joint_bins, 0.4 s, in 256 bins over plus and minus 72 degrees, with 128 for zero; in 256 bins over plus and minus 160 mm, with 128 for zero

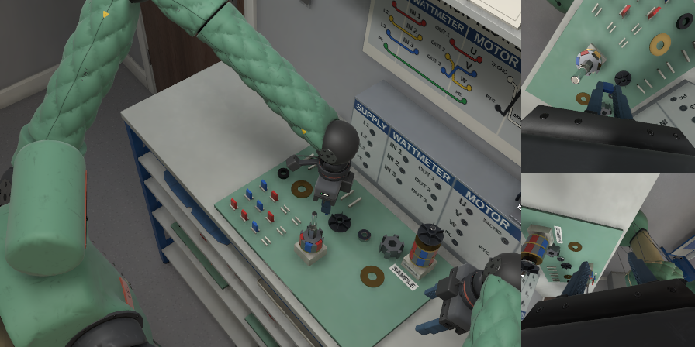R joints -36 112 47 107 136 -94 88, 618 -425 210, -27 37 -89, -81 -59 0, 68. L joints 145 7 -133 109 -36 55 10, 630 -96 159, 0 0 -100, 79 62 0, 18. Torso joints 511. Camera 94 -678 1246, 33 53 -78, 85 -53 0

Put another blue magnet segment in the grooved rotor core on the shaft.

128 128 128 128 128 128 128 158 128 124 129 132 128 123 174 38 128
